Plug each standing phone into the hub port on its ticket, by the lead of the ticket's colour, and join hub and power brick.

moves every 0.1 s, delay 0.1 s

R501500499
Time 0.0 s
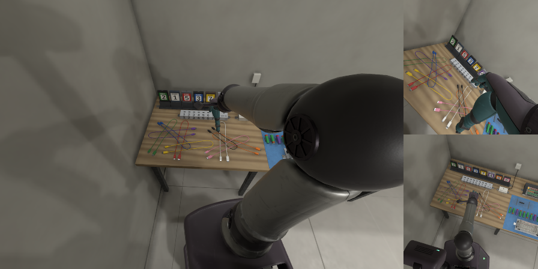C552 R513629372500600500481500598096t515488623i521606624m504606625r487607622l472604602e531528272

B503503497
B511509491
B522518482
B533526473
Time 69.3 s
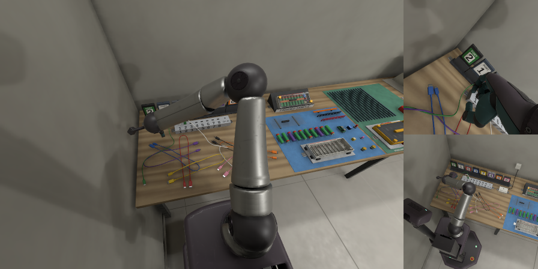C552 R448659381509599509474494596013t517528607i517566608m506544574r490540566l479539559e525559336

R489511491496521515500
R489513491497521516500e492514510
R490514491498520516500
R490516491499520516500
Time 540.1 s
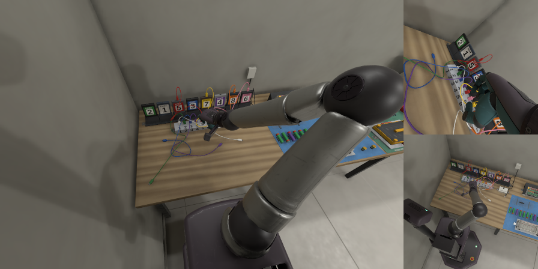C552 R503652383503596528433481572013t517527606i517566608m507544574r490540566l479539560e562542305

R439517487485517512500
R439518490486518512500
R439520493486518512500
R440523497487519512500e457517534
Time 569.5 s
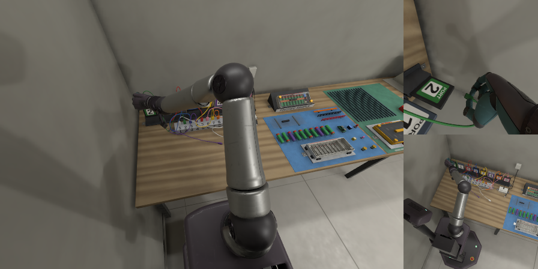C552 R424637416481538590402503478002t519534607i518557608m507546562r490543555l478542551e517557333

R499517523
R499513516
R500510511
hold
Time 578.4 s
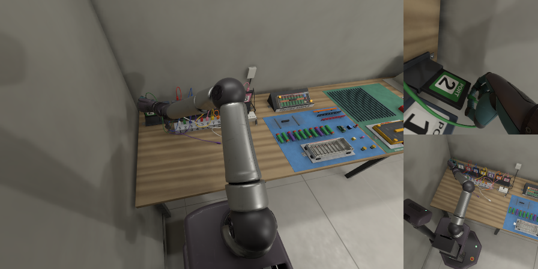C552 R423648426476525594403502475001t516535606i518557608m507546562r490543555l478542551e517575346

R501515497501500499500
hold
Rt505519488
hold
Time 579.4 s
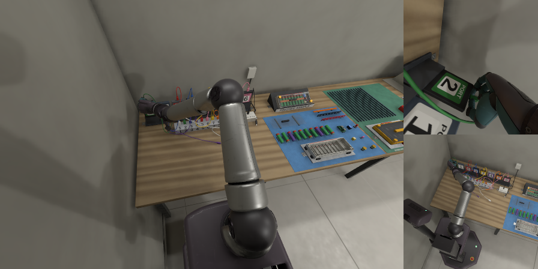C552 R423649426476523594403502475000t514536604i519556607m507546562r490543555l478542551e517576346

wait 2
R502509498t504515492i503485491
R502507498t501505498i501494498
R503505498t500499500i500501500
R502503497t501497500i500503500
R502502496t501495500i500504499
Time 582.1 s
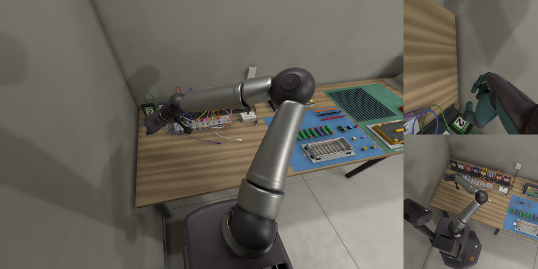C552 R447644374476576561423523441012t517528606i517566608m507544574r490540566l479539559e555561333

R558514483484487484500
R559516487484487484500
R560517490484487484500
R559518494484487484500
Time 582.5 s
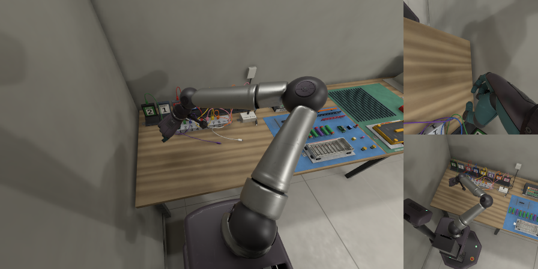C552 R465649368483588544436524427012t517528606i517566608m507544574r490540566l479539559e564566332

R559520497485487484500
R558522502485488483500
R556524507485488483500
R552526512485489482500
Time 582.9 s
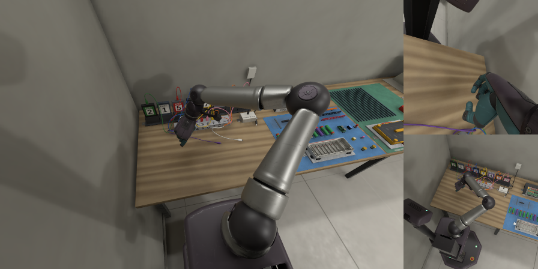C552 R486656366495597525453520414012t517528606i517566608m507544574r490540566l479539559e568571334

R549529517485489482500
R545531521485490482500e480530526
R541533524485490482500
R536534527486491483500
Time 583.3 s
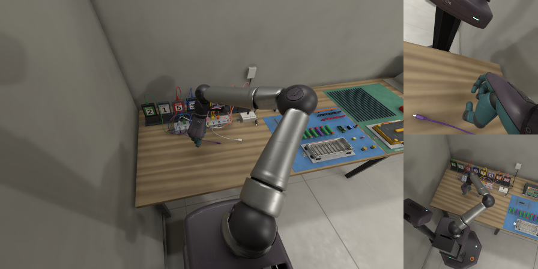C552 R500663369509599511465514407012t517528606i517566608m507544574r490540566l479539559e564577339

R531534528487492484500
R526531526489493485500
R521527523491494487500
R515520518494496490500
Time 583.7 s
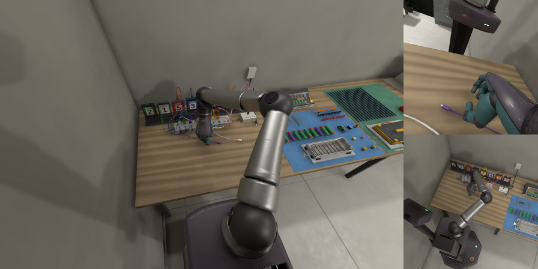C552 R511674377525597498475504403012t517528606i517566608m507544574r490540566l479539559e556588347

R511514513496497493500
R506508507
hold
hold
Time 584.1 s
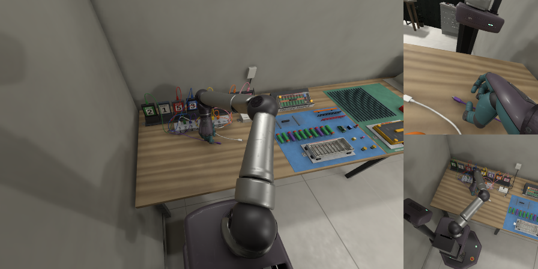C552 R516679382534594493479500402012t517528606i517566608m507544574r490540566l479539559e550594351

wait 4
R500500499
hold
hold
R503502499500502501500t500504500i500495500
R507504500500504501500
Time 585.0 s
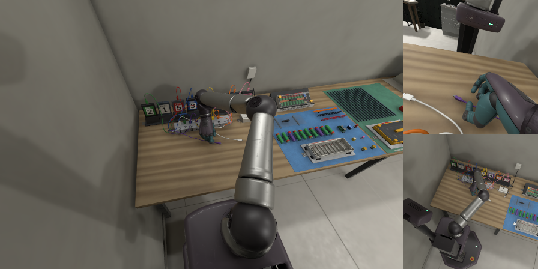C552 R516680382535594493480500402012t517528606i517566608m507544574r490540566l479539559e549595351

R512507500500506501500i500495500
R514510500500506501500t500502500i500495500
R514511500i500495500
R512511500t500502501i500496500
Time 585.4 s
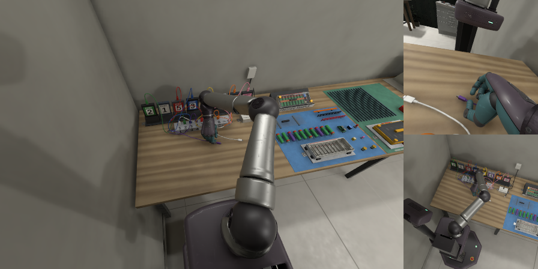C552 R519682382533594491474500403004t517533606i518559608m507544574r490540566l479539559e551596351

R510510500500501500500t500503501
R508508500t500504500i500499500
R505505499i500499500
Rt501500499i501497499
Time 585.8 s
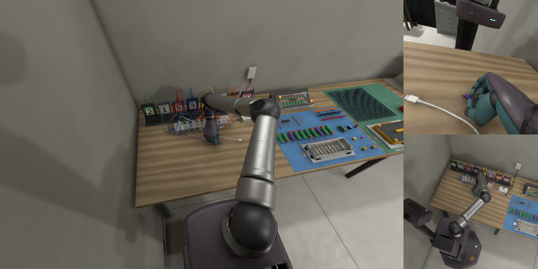C552 R522685382533594490473500404000t517536606i518557608m507544574r490540566l479539559e553598350

Rt501505496i501493496m500500498r500501498l500501498
Rt500501499i500498499m499500500r499500500l500501500
Rt501506498i501496498m500500498r500500498l500500499
Rt499499502i499504502m500500502r500500501l500500501
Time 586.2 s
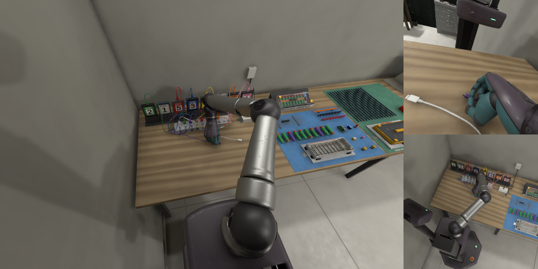C552 R522686382533594490473500404000t518539605i519552606m506544573r490540565l478539559e553598350

hold
R500501498r500500502
R500503497t500499501
R500505497
R500505497
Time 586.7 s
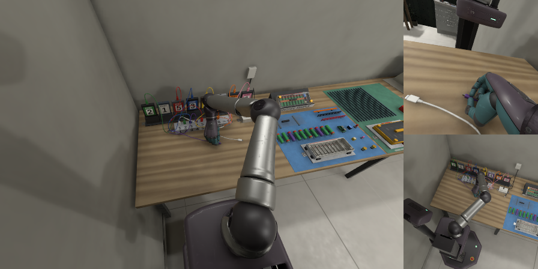C552 R522686382533594491473500404000t517538606i519556608m507544575r490540566l478539559e553598350

R499504497
R499503496
R499502494
R498502494
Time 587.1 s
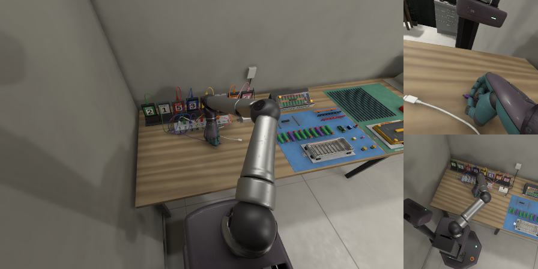C552 R522687381533594490473500404000t517538607i519555606m507544575r490540566l478539559e554598351

R498502493i499502503
R498502493i499503503
R498502493i499503504
R499503494t500502499i499503503
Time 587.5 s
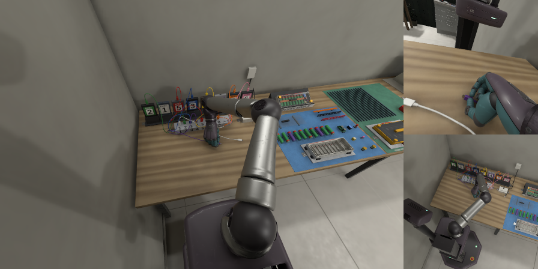C552 R522687380533594491473500404000t517537607i519555606m507544575r490540566l478539559e554598350

R499504495e503505500
R499503495
R499502494
R499502494t499499501i500499499
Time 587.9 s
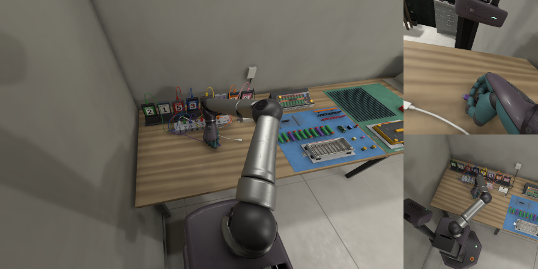C552 R521688378533594491473500404000t518539605i518558610m507544575r490540566l478539559e555598350

R499503494t499499502i500498499
R499503494t499498502
Rt499498503i500499499
hold
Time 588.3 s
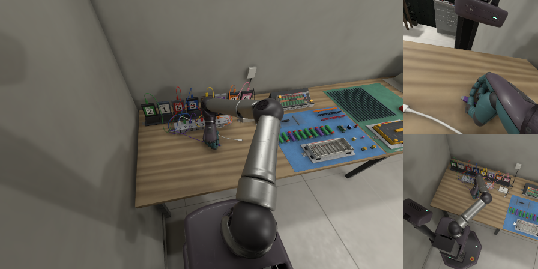C552 R520688377533594491473500404000t518540605i518556609m507544575r490540566l478539559e556598350

Rt499497503
hold
Rt498496504
hold
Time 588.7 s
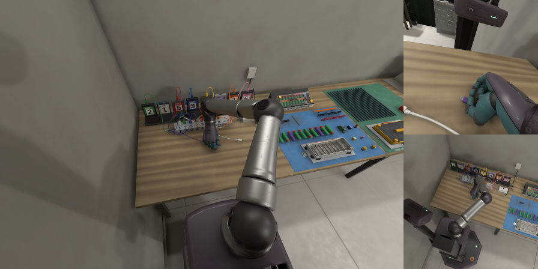C552 R520688377533594491473500404000t518540605i519556608m507544575r490540566l478539559e556598350

Rt498495504
hold
R501503499
Rt497494504
hold
Rt497494505
R501502500
R502502501t497493505
R502502502
R503502503
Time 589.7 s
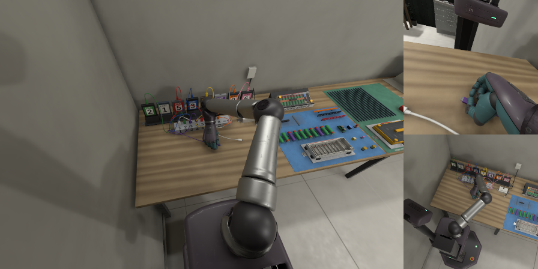C552 R520688377533594491473500404000t518539606i519556608m507544575r490540566l478539559e556597350

R503503503
Rt498493504
R502503501
hold
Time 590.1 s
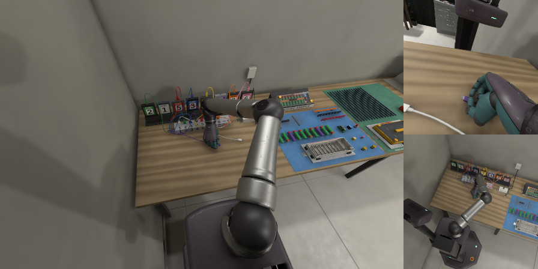C552 R521687378533594491473500404000t517539606i519556608m507544575r490540566l478539559e556598350

Rt499493504
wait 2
R501503499
hold
Rt499489504i500505500
R501503500t499488504
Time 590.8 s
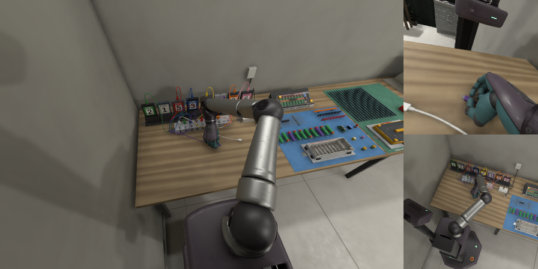C552 R521687378533594491473500404000t517536606i518557608m507544575r490540566l478539559e555598350

R502504500
R502505501t499490503
R502507500t498493502
R501505500t500503498i499500500
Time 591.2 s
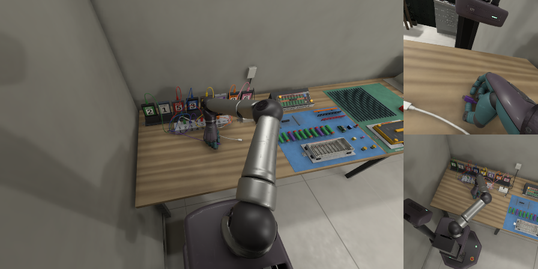C552 R521689378533594491473500404012t517526609i519561608m506544575r490540566l478539559e555599350

R501505500t500506497
Rt500507497
Rt500505498
Rt500501500
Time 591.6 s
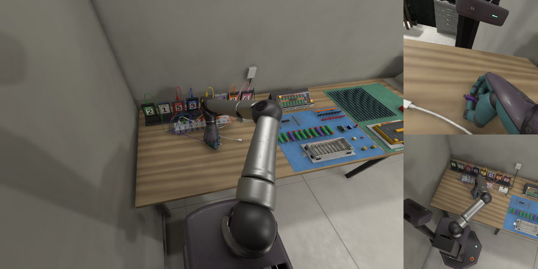C552 R522690378533594491473500404005t517532605i518561607m506544575r490540566l478539559e555599350

Rt501503499i501496498m500500498r500500498l501500499
Rt501506497i501492496m500500497r500500497l501500497
Rt501507497m500500497r500500497
Rt500504499i501495499m500500497r500500497l501500497
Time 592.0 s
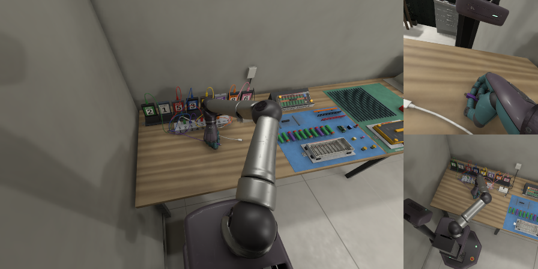C552 R522690379533594490473500404000t518536604i519556605m507544572r490540564l479540557e555600350

Rt500498502i500501502m500500497r500500497
Rt499496502i499502502m500500497r500500497l500500498
Rm500500499r500501499
Rm500500501r500501502l500500502
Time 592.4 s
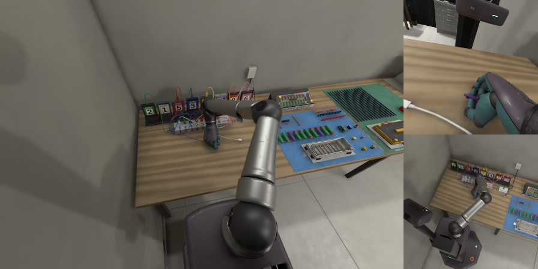C552 R522690378533594491473500404001t518534605i519556606m507544569r490540560l479540555e555599350

Rt500499501i500504501m500500503
R500499499
R500496499m500500502r500500502l500500502
R500492499
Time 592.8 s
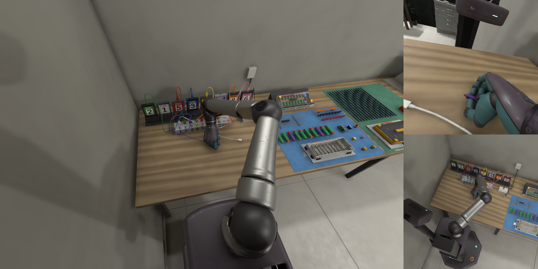C552 R522690378533594491473500404003t518534605i519559607m507544571r490541563l479540557e555599350

R500489498i499501501m500500501
R500488497t499499501m500500503r500500502l500500502
R500490496
R500493496t500500501
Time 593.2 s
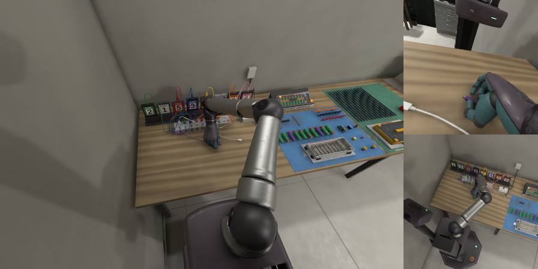C552 R521687378533594491473500404004t517533606i518561608m507543574r491541565l479539559e555598350

hold
hold
hold
R500499497t500502500i500499500
R499499495t500503499i500497499m500500499l500500499
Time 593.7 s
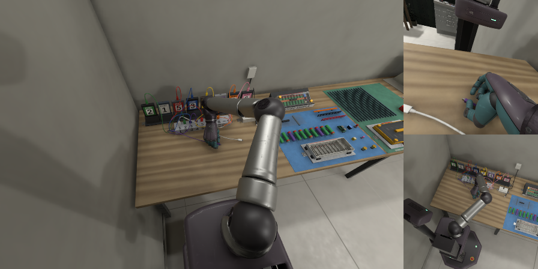C552 R521686377533594491473500404004t518533607i518561608m507543575r490541566l479539560e556596349

R499499495t500500499i500499500m499500500l500499500
R499500495t500503498i500497498m500500499r500500499l500500499
Rt500499500i500501500m500500501r499500500l501500500
Rt500500501
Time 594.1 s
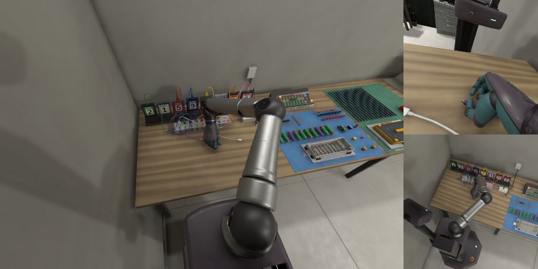C552 R521686376533594490473500404000t518536605i518558607m507543574r490541565l479539559e556596349

Rt500499501i500501501r500500501
R500499499
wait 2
Rt500502499i500498499m500500499
R499499500t501506497i501495497m500500497r500500498l500500498
Rt500502499i500498499m500500499r500500499l499500500
